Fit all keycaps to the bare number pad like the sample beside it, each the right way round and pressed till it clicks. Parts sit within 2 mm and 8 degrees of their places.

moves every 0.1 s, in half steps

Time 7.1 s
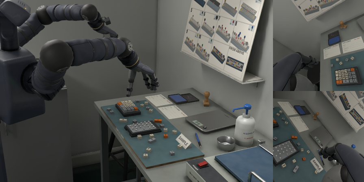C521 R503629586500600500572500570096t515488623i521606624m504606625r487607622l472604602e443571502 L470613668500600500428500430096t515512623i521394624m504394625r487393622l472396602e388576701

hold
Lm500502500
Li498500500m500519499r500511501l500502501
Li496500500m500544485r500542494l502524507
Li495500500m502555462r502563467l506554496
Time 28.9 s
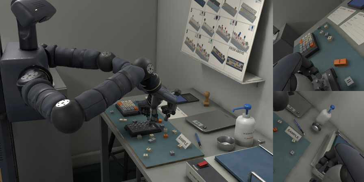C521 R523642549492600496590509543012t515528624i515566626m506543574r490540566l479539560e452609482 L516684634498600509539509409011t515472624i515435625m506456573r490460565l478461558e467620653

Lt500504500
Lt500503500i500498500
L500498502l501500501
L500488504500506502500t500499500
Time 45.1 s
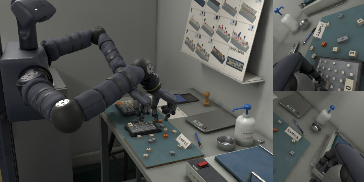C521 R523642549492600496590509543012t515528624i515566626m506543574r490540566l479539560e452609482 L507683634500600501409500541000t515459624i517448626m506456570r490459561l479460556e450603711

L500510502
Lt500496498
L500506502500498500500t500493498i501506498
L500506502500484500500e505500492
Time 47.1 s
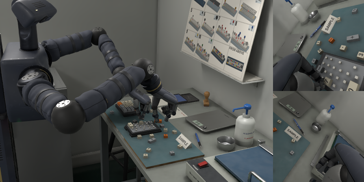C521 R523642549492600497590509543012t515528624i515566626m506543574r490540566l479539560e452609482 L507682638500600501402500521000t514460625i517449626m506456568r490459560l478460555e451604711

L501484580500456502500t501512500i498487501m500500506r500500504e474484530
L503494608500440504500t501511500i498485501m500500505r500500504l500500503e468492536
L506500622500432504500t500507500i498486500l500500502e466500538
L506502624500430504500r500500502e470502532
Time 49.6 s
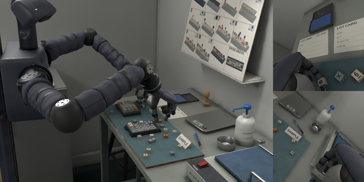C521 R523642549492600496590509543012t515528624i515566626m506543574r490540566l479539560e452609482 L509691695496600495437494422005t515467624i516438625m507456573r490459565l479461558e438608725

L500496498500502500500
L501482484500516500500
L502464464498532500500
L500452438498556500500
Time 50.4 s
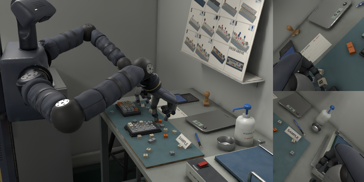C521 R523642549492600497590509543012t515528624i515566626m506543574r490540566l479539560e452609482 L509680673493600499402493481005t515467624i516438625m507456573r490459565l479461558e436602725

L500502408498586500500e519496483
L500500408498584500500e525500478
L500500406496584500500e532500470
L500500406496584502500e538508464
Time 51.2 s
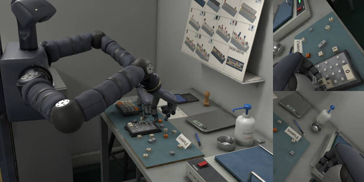C521 R523642549492600496590509543012t515528624i515566626m506543574r490540566l479539560e452609482 L508681633495600506452492587005t515467624i516438625m507456573r490459565l479461558e451609712

L498516466500534500500
L499512484500516500500
hold
hold
hold
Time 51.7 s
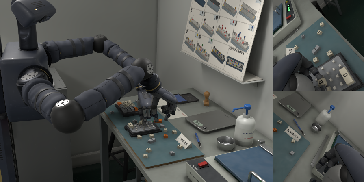C521 R523642549492600496590509543012t515528624i515566626m506543574r490540566l479539560e452609482 L508683630495600507462492592005t515467624i516438625m507456573r490459565l479461558e453613708

L502504500
L502506500i500501500
L500506500t500499500
L500504502t500501500i500499500
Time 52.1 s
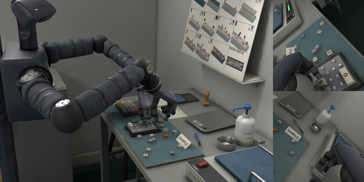C521 R523642549492600496590509543012t515528624i515566626m506543574r490540566l479539560e452609482 L509683630495600507461492592005t515467624i516438625m507456573r490459565l479461558e454614708

Lt500502500i500498500
L500500500t500504500i500496500
Lt500505500
Lm500500501r500500501l500500501
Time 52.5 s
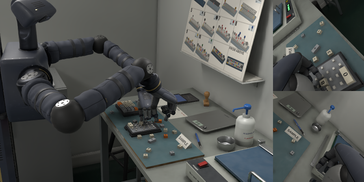C521 R523642549492600496590509543012t515528624i515566626m506543574r490540566l479539560e452609482 L509684630495600507461492592009t515470624i516436625m507456573r490459565l479461558e454614708

Li499498500
hold
L500498500
L500492498492500497500m500500501e493498510
L502484494483500491500
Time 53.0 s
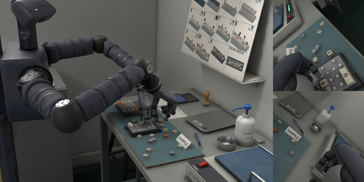C521 R523642549492600497590509543012t515528624i515566626m506543574r490540566l479539560e452609482 L509683630496600504461495592013t515473624i515433625m507456574r491459566l479461559e453614709

L505488490477498487500
L509494483473498486500
L507502488481500489500
L504508494492500495500
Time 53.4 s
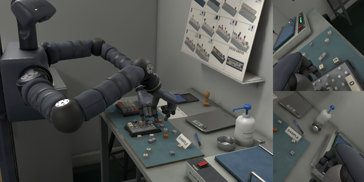C521 R523642549492600496590509543012t515528624i515566626m506543574r490540566l479539560e452609482 L510681626505599488461513591014t515473624i515433625m507456574r491459566l479461559e450619713

L500516498
L498520502
L498532506
L498540508t500503501
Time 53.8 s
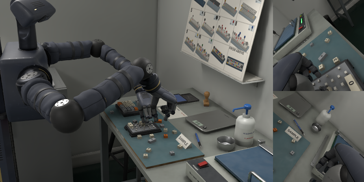C521 R522641549492600497590508543012t515528624i515566626m506543574r490540566l479539560e452609482 L511683626507599487461514591010t516470623i515433625m507456574r491459566l479461559e450621713

L498540506
Lt499507502
L500538500t499509503
Lt498511503
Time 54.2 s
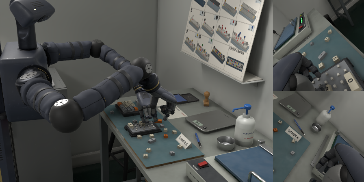C521 R522641549492600496590508543012t515528624i515566626m506543574r490540566l479539560e452609482 L511683627507599488461514591008t516467622i515433625m507456574r491459566l479461559e449621713

L498534500t498512503
L498516500t497513503
L500496504500502502500t498508503i500502500e500490502
Re500498500 L511486517502512502500t499506502i500501500m500500499
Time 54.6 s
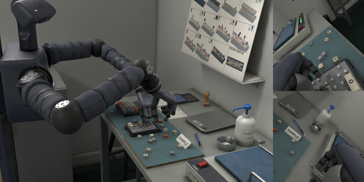C521 R523642548492600497590509543012t515528624i515566626m506543574r490540566l479539560e452609482 L511683627505599488462513592013t515473624i515434625m507456574r491459566l479461559e450620713

L524482533504522502500t500502501i500502500r500500499l500500499
L541490552506538502500t501498500i500501500m499500500r500500501l500500501
L554504567510550501500l500500501
L558516569510554501500m500500501
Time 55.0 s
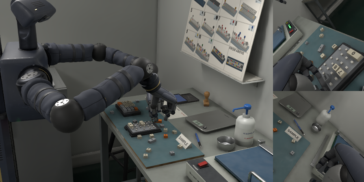C521 R523642549492600496590509543012t515528624i515566626m506543574r490540566l479539560e452609482 L520681639501600493491507599012t515472625i515435625m506456574r491459566l479461560e453624708

L552526561510552501500
L535528546508538500500
L522520529506524498500
L509512515
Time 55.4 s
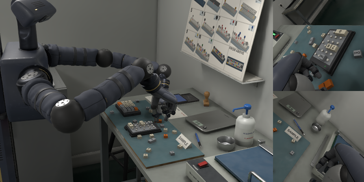C521 R523642549492600496590509543012t515528624i515566626m506543574r490540566l479539560e452609482 L527687648500600497515503599011t515472625i515435625m507456574r491459566l479461560e460628695

hold
L500500500502500500500
hold
L500500500
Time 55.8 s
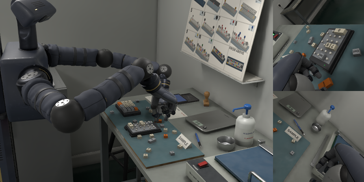C521 R523642549492600496590509543012t515528624i515566626m506543574r490540566l479539560e452609482 L527687648500600498515502599011t515472625i515435625m507456574r491459566l479461560e460628694

L500504500
L502514500
L502526500t500495500i500504500
L500520500t500494500
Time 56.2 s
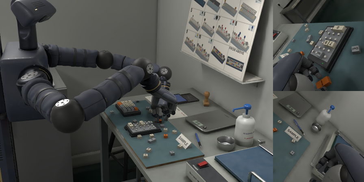C521 R523642549492600496590509543012t515528624i515566626m506543574r490540566l479539560e452609482 L527690648500600498516502599010t515471625i515436625m507456574r491459566l479461560e460630692

L500510500t500494500i501505500
Lt500494499i501505500
Lt500498499i500501499m500500499r500500499l500500499
Li500501499
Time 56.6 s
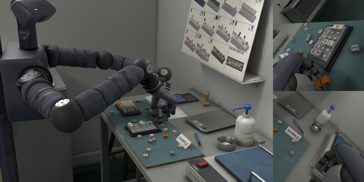C521 R523642549492600496590509543012t515528624i515566626m506543574r490540566l479539560e452609482 L527691648500600498515502599005t515467625i516438625m507456574r491459566l479461559e460630692

Lm500500498r500500498
Ll500500499
hold
L500498500
L498482498500498500500
L494464492500496500500
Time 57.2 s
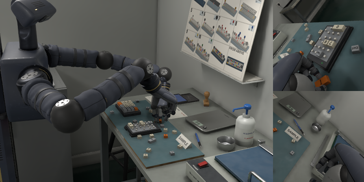C521 R523642549492600496590509543012t515528624i515566626m506543574r490540566l479539560e452609482 L527690648500600498515502599005t515467624i516438625m507456573r491459564l478461558e460630693

L476452471500486500500e483470547
L455452447502474500500e472460566
L433468424502464500500e468462566
L422486409500456500500e471466552
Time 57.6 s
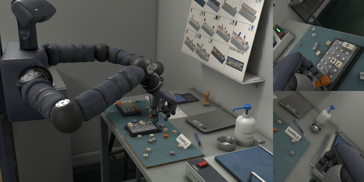C521 R523642549492600496590509543012t515528624i515566626m506543574r490540566l479539560e452609482 L519681638501600500498500600005t515467624i516438625m507456573r491459564l478461558e456622704

L418498405500456502500e484464529
Re500502500 L422500411498458502500e496450506
L440508432498468502500
L461512454498480500500
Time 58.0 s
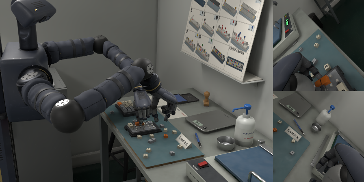C521 R523642549492600497590509543012t515528624i515566626m506543574r490540566l479539560e452609482 L503681620501600500469500595005t515467624i516438625m507456573r491459564l478461558e454613707

L481512477498490500500
hold
L498502500500498502500
hold
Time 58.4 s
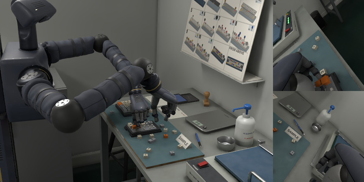C521 R523642549492600496590509543012t515528624i515566626m506543574r490540566l479539560e452609482 L501683617500600499464501593005t515467624i516438625m507456573r491459564l478461558e455612706

L500500500500500500500
hold
L500506500
L500512500t500499500i500501500
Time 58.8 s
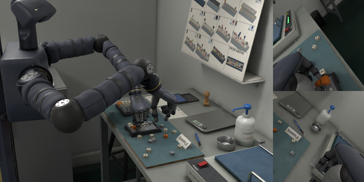C521 R523642549492600496590509543012t515528624i515566626m506543574r490540566l479539560e452609482 L501683617500600499464501593005t515467624i516438625m507456573r491459564l478461558e455612706

L500512500
L502508500t500501500i500499500
Lt500502500i500498500
Lt500503500i500497500
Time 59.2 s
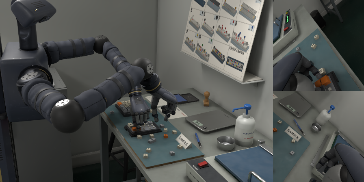C521 R523642549492600496590509543012t515528624i515566626m506543574r490540566l479539560e452609482 L501685617500600499464501593006t515468624i516437625m507456573r491459564l478461558e455613705

Lt500504500i500496500
Li500498500
Li500499500
hold
L500498500498500500500
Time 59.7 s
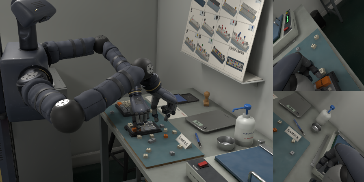C521 R523642549492600496590509543012t515528624i515566626m506543574r490540566l479539560e452609482 L501685617500600499464501593011t515472624i516434625m507456573r491459564l478461558e455613705

L500488498496500498500t500502500m500500501
L502478496492500497500i500499500r500500501l500500501
L505478488488500493500i499499500
L509490481484498493500m500500501
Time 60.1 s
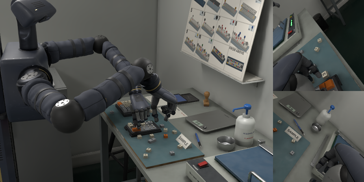C521 R523642549492600496590509543012t515528624i515566626m506543574r490540566l479539560e452609482 L502681615503600494464507593013t515473624i516434625m507456573r491460565l478461559e454614707

L507500484486500495500
L503506492
L500512498498500498500r499500501
L500520502
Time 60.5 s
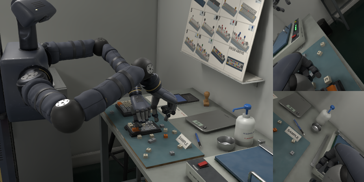C521 R523642549492600496590509543012t515528624i515566626m506543574r490540566l479539560e452609482 L503682613506599487465514592013t515473624i515434625m507456574r490460566l478461559e454617708

L498528504l501500500e500508500
L498540506
L498542506t499503501
hold
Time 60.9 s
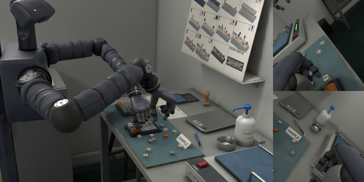C521 R522641549492600496590508543012t515528624i515566626m506543574r490540566l479539560e452609482 L503683614507599487464515592009t516469623i515434625m507456574r490460566l479461559e454617708

Lt498507502
Lt498509503
Lt498510503
L500520500t497511504
L500498502500500502500t498509503i500501500
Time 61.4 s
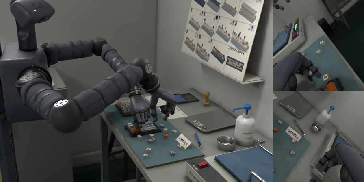C521 R522641549492600496590508543012t515528624i515566626m506543574r490540566l479539560e452609482 L502683614506599488464514592008t516468623i515434625m507456574r490460566l479461559e454617708

L499488518500492502500t499506502i500502500r500500499
L495484542502482502500t500502500i500501500r501500500
L490484573506470502500e467448542
L488492599508458503500
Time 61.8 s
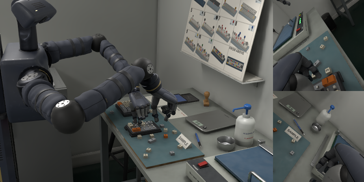C521 R523641549492600497590509543012t515528624i515566626m506543574r490540566l479539560e452609482 L502681622505599491453511588012t515473625i515435625m507456574r490460566l479461559e450611713

L489506609508452505500t500499500
L488520603508454507500r499500500
L493528579506466508500
L495532550504478506500
